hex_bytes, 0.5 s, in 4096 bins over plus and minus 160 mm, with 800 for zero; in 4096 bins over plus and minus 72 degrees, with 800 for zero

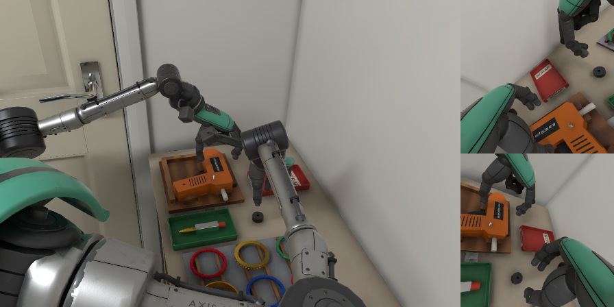R 83 565 654, -1 100 -1, 30 2 95, 36, tips 15 21 125, 23 72 125, 6 71 125, -10 40 66, -22 39 60. L -10 578 801, 0 100 0, -97 0 -24, 67, tips 15 -6 124, 24 -87 125, 7 -88 125, -10 -40 66, -22 -40 60. Base. Camera 659, 2 58 81, 100 -3 0

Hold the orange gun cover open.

8008008008008008004117F56777E779596E7DA7FE6C65A78008008008008008008008008008008008004E7800800800800800800800800800800800800800800800800800800
